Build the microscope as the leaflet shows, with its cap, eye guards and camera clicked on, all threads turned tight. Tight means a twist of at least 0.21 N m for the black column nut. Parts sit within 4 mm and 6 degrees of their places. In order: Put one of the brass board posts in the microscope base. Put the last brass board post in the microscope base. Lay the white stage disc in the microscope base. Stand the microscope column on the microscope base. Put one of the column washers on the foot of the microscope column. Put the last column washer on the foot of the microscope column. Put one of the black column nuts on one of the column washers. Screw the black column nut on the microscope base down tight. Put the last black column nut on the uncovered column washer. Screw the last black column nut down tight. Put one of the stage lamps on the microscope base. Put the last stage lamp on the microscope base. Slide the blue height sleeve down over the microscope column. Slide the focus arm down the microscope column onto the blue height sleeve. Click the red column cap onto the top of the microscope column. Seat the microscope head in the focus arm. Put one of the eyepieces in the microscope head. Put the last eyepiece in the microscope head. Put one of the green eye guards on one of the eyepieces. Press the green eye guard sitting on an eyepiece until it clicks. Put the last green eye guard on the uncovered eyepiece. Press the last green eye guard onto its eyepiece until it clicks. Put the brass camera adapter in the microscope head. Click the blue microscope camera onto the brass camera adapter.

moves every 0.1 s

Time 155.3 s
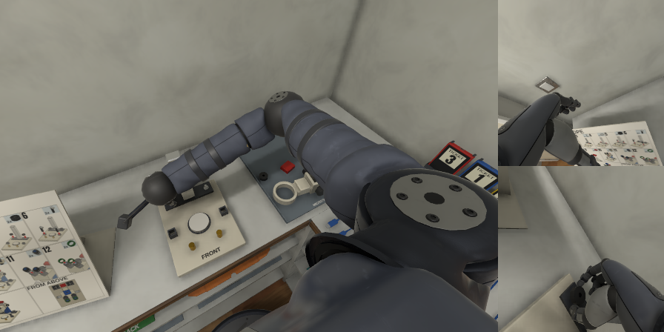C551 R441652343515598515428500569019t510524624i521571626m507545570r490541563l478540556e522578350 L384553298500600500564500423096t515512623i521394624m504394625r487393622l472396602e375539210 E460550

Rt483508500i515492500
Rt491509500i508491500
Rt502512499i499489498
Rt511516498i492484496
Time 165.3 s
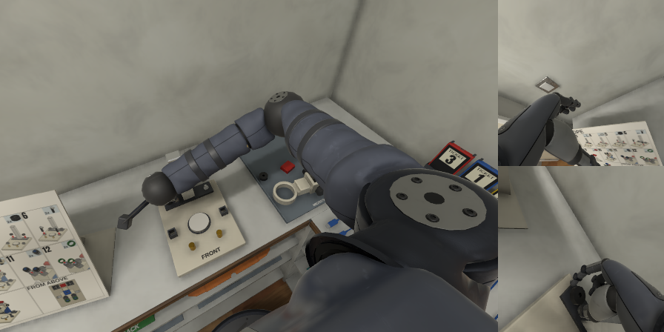C551 R441652343515598515428500569007t498532624i533563625m507545570r490541563l478540556e522578350 L384553298500600500564500423096t515512623i521394624m504394625r487393622l472396602e375539210 E460550

Rt511516498i492484496
Rt513517497i490483495
Rt515511499i491486496
Rt515511498i492486495
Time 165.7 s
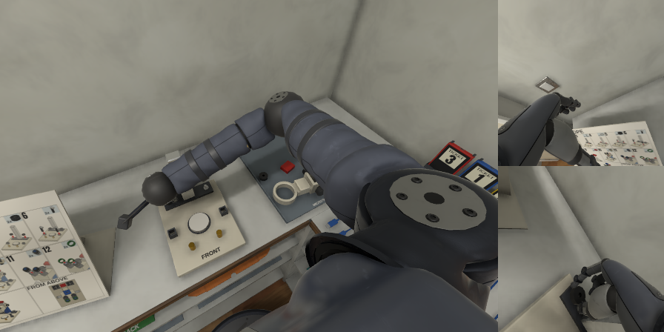C551 R441652344514598515428500569006t502532625i530562626m507545570r490541563l478540556e522578350 L384553298500600500564500423096t515512623i521394624m504394625r487393622l472396602e375539210 E460550

Rt516512497i492486494
Rt515514496i491485494
Rt515515495
Rt515517494i493483493
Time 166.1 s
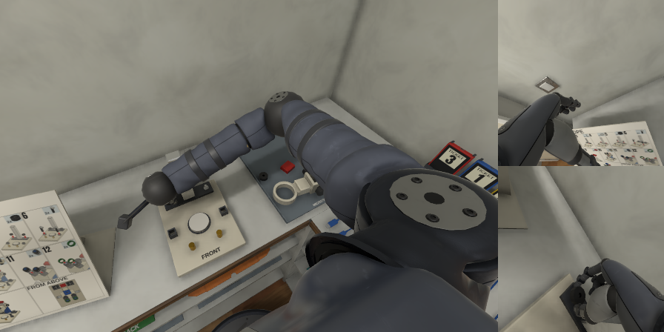C551 R441652343515598515427500569011t507529625i524566626m507545570r490541563l478540556e522578350 L384553298500600500564500423096t515512623i521394624m504394625r487393622l472396602e375539210 E460550

Rt514518493i494482493
hold
Rt510520494
R500500500t503499500i497501500
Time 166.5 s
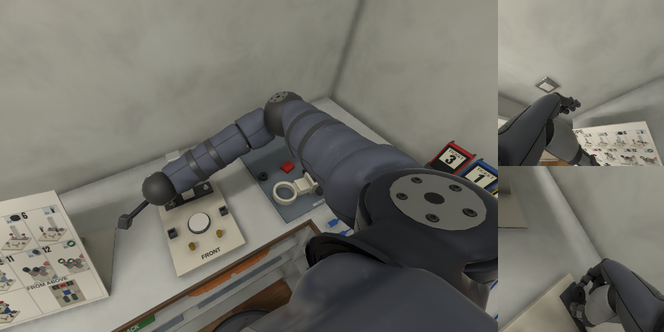C551 R441652344515598515428500569014t516527624i516568626m507545570r490541563l478540556e522578350 L384553298500600500564500423096t515512623i521394624m504394625r487393622l472396602e375539210 E460550

Rt502496500i497504500
Rt500496500i500504500
Rt494498500i507502500
Rt486502500i514498500
